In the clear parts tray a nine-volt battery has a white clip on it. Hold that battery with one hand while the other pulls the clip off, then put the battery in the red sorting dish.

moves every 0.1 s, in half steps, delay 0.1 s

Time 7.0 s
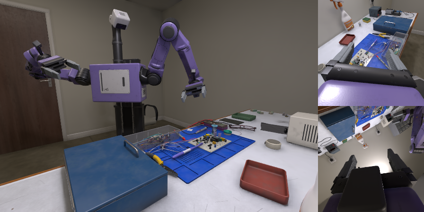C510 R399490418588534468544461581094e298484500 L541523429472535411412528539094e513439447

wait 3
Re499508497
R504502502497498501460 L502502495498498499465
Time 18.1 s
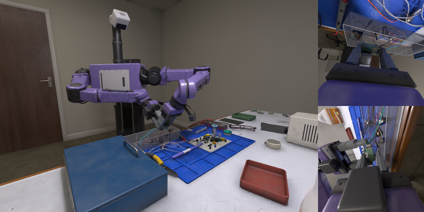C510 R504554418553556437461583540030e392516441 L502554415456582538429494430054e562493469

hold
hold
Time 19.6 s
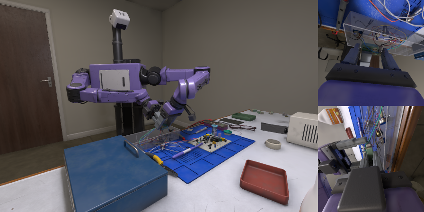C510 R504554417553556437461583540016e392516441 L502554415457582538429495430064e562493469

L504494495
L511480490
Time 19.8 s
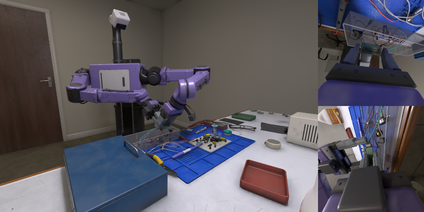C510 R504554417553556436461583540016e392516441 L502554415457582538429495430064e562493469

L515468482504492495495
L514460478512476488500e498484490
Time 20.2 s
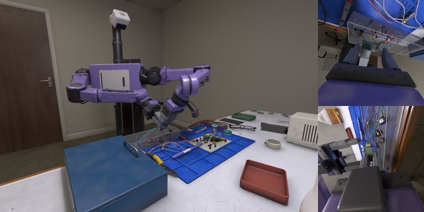C510 R504554417553556437461583540016e392516441 L504550413457582538431497427064e562492468

L488492479543416458500
L482500481546408453500
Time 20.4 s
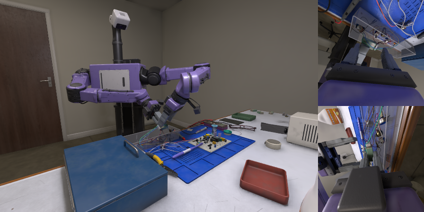C510 R504554417553556436461583540016e392516441 L504548411457582538445509417064e561489466

L481502485548406452500
L479504488548404452495
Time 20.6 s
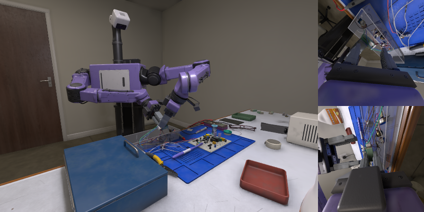C510 R504554417553556436461583540016e392516441 L503548410458583538469526409059e560486464

L482506492548408454500
L483508494544412456495
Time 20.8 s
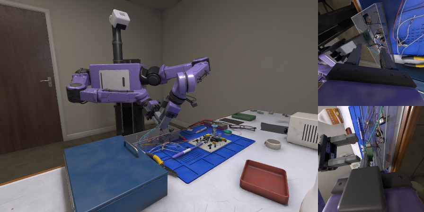C510 R504554417553556436461583540016e392516441 L501548408460583538505544410054e558483461

L486508498536426464500
L489506499528444473495
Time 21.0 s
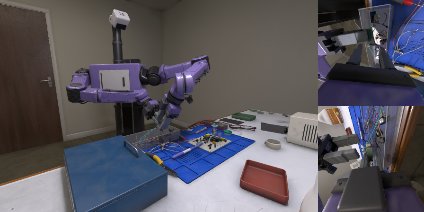C510 R504554417553556437461583540016e392516441 L500549408460583539532552421049e557480459

L494504499517464482500
L496502500509480489500
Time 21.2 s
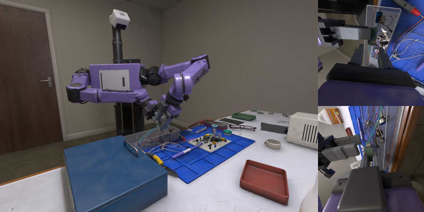C510 R504554417553556437461583540016e392516441 L499549408461583539547555431044e557480458

hold
L497500501503496499500
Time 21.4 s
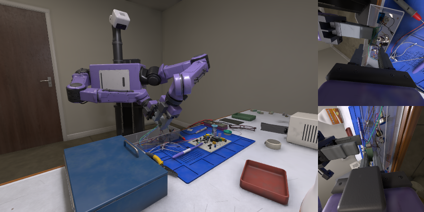C510 R504554417553556437461583540016e392516441 L499550408461583539553555435044e556479458

L500500500
hold
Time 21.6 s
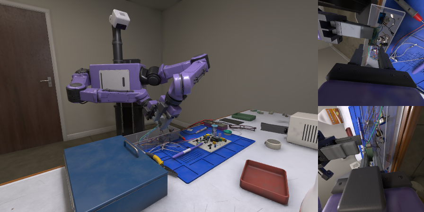C510 R504554417553556437461583540016e392516441 L499550408461583540553555436044e556479458

hold
hold
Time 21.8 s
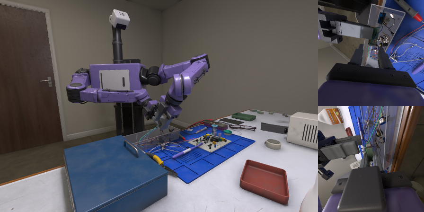C510 R504554417553556437461583540016e392516441 L499550408461583540553556436044e556479458

L496506505
L492514507501498498500
L489522510
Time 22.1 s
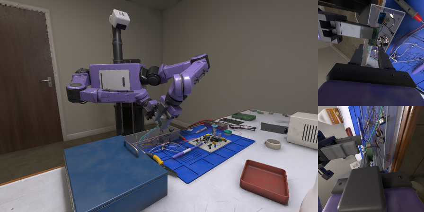C510 R504554417553556437461583540016e392516441 L499550408461583540553556436044e556479458

L489526510
L489524510503498499500
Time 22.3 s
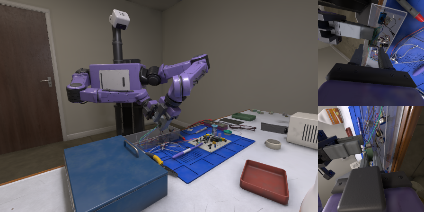C510 R504554418553556437461583540016e392516441 L498551408461583540554556437044e556479457

R500498500498500499500 L489522510
L491516509
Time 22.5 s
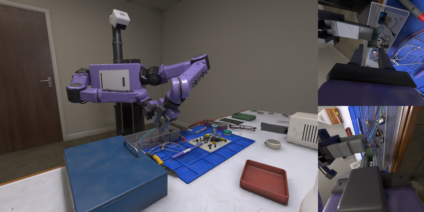C510 R504554418553556437461583540016e392516441 L497553409461583540554556437044e556480457

hold
hold
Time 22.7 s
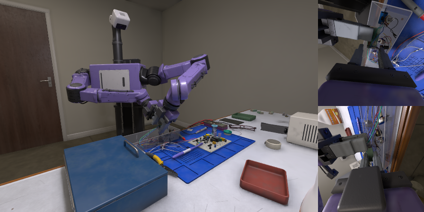C510 R504554418553557437461582541016e392516441 L496555410461583540555556438044e556480457

L498502504500500500460
L498502504502500501460
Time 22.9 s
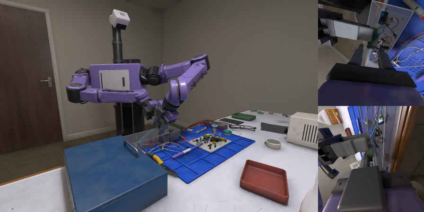C510 R504554418553557437461582541016e392516441 L496555410461583540555556438044e556480457

L498502504502500501460
L501502503502500501474
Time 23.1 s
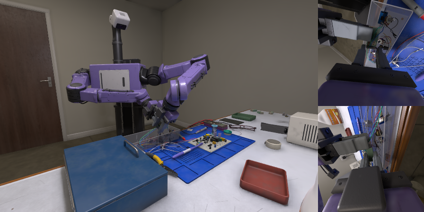C510 R504554418553557437461582541016e392516441 L496555410461583540555556438026e556480457

hold
hold
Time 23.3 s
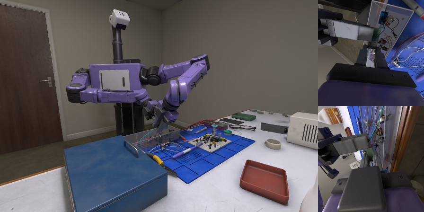C510 R504554418553557437461582541016e392516441 L496555410461583540555556438025e556480457

hold
L498502504
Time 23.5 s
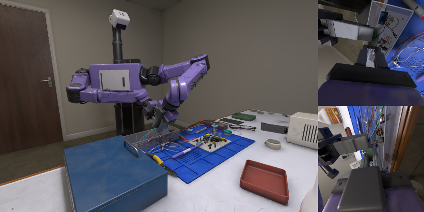C510 R504554418554557437461582541016e392516441 L496555410461583540555556437024e556480457

hold
L494502499
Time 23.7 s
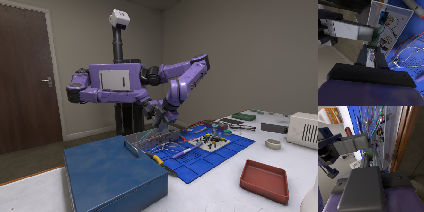C510 R504554418554557437461582541016e392516441 L496555410461583540555556438024e556480457

L487502494
L483502488
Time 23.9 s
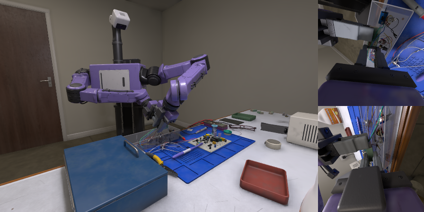C510 R504554418553557437461582541016e392516441 L496555410461583540554556437024e556480456

L480502486
L478500486
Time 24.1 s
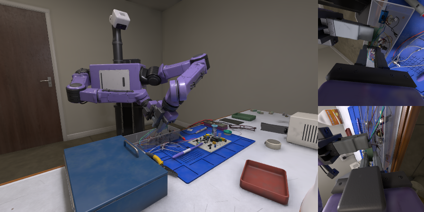C510 R503555417553556436461582541016e392516440 L495555409461583541554556438025e555479455

L480500486
L483500488
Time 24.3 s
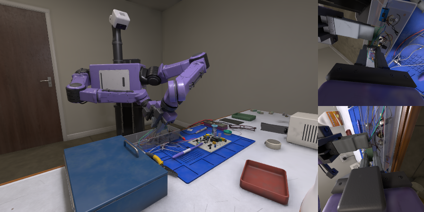C510 R503555417552556436461582541016e392516440 L495555408462583541555556438025e553478453

L490500493
hold
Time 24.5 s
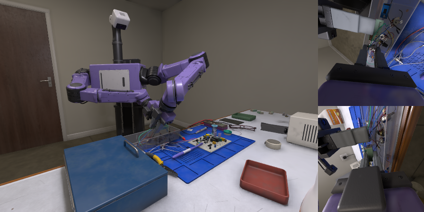C510 R504554418553556436461583540016e392516441 L493555407461583541555556438024e552478452

hold
hold
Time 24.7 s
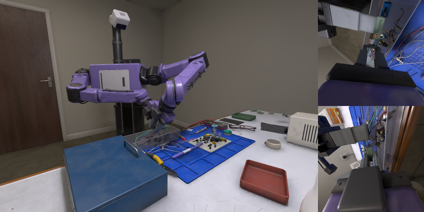C510 R504554418553556436461583539016e392516441 L492555407461583541555556438024e552478451

L500500500
hold
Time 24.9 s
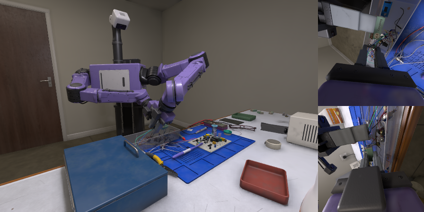C510 R504554418553556436461583540016e392516441 L492555407461583540555556438024e552478451

hold
hold
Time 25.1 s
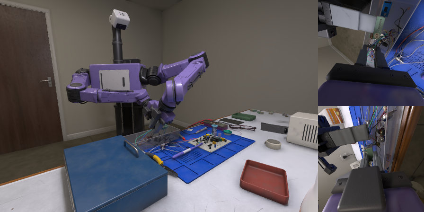C510 R504554418553556436461583540016e392516441 L492555407461583540555556438024e552478451

hold
hold
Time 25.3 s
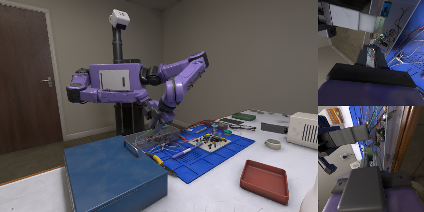C510 R504554418553556436461583540016e392516441 L492555406461583540555556438024e552478451

hold
hold
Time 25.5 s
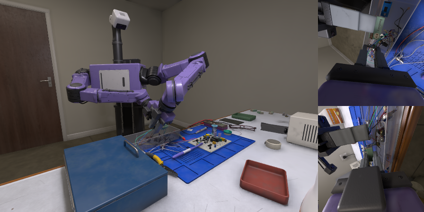C510 R504554418553556436461583540016e392516441 L492555407461583540555556438024e552478451

hold
hold
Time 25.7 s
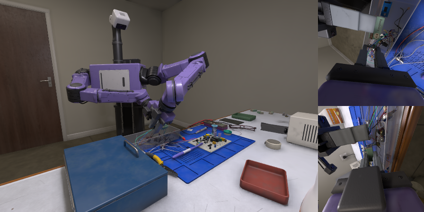C510 R504554418553556436461583540016e392516441 L492555407461583540555556438024e552478451

hold
hold
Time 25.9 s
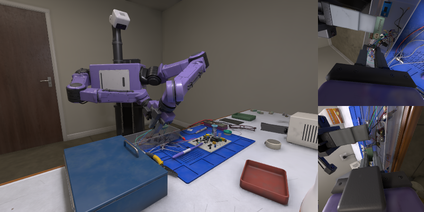C510 R504554418553556436461583540016e392516441 L492555407461583540555556438024e552478451

R491492509
R482482520
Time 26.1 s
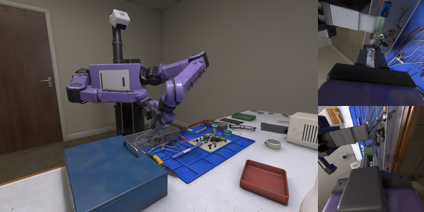C510 R504554418553556436461583540016e392516441 L492555407461583540555556438024e552478451

R469470534497498501500
R458464538490494502500 L500500500498500499500
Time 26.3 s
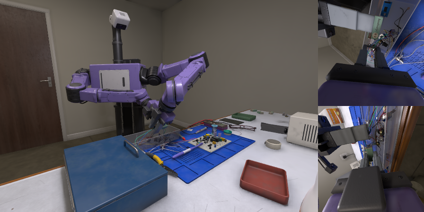C510 R504554418553556436461583540016e391515440 L492555406461583540555556438024e552478451

R453464536480486506500 L500500500495500496500
R449470530467478509500 L499502502492502494500
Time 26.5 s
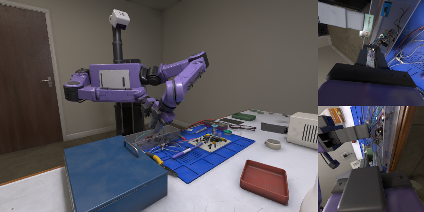C510 R500550422554555436460584538016e389513439 L492555407461583540555556438024e552478451

R449476521457472511500 L498506504486502487500
R449482514452468513500 L500508504480504482500
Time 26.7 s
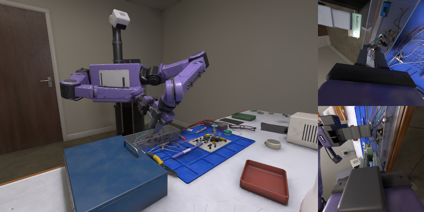C510 R496547424556551435457585530016e385510437 L492555406462584539555554437024e553477452

R451484511450466512500e440468488 L499510506473506477500
R451484511449466514500 L501510507469506472500
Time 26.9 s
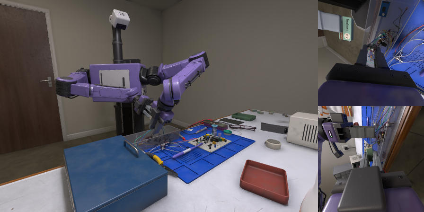C510 R492546426560544434452587514016e381506436 L492556407466587535557549434024e553477453

R451486511449466514500 L501514507467508472500
R452486513448466513500 L501516507467508472500
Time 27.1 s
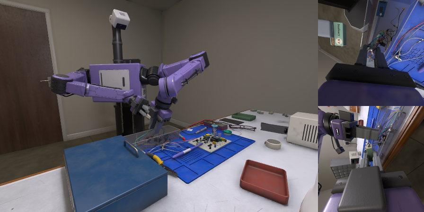C510 R488545427565537434448586497016e376504435 L492557407473592529559539429024e554476455

R452486513448466513500 L499520506469508472500
R452486513450466512500 L499522506470506475500
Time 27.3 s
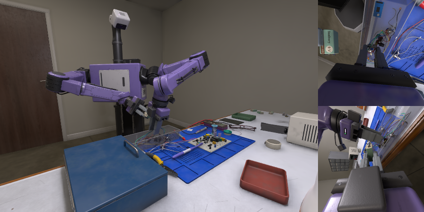C510 R484543428570531436446582480016e371501434 L492558408481596520560527425024e554475456

R455486512453468511500e440468501 L501526507475504478500
R459490512457470511500e443476505 L502526505480504482500
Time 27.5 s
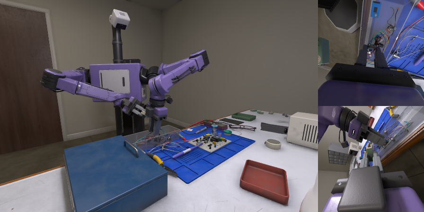C510 R481542429575524439446576463016e367497434 L492560408489599512560516422024e554474456

R469492510465476508500 L502526505484504486500
R477494507475482506500 L500522504487504490510
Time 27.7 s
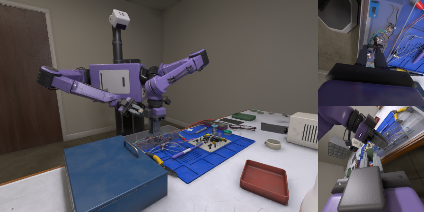C510 R477541430580519443448569450016e362495434 L493562409495600506560508421024e554474456

R488496503485490504500 L498514504492502494505
hold
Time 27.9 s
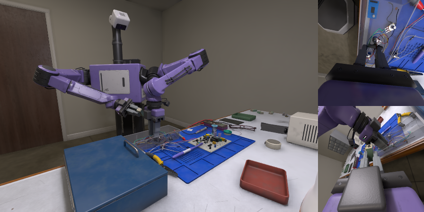C510 R475541430583516446449563441016e359494435 L493564409498600502559503420035e553474455

hold
hold
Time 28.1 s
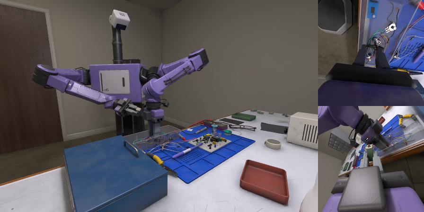C510 R474541431584515448450561438016e358493435 L492565410499600500559500419030e553473455

hold
hold
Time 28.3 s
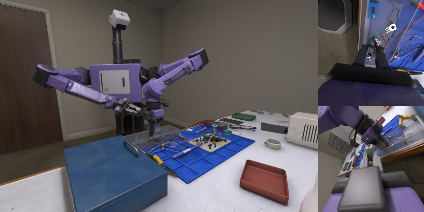C510 R474541431584515448450560438016e358493435 L492565410500600500559500419030e553473455

hold
L503486499
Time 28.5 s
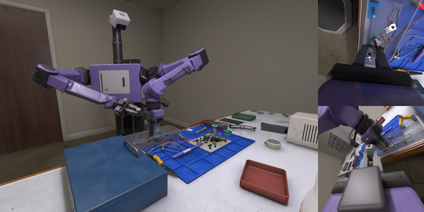C510 R474541431584515447450560438016e358493435 L492565410500600500559500419030e553473455

L503466497
L503440497500498500500
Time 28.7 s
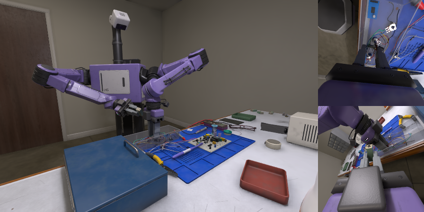C510 R474541431584515447450560438016e358493435 L493565410500600500559500419030e553473455

L503418499503492503514e518502532
L506402505505482509500e537540550
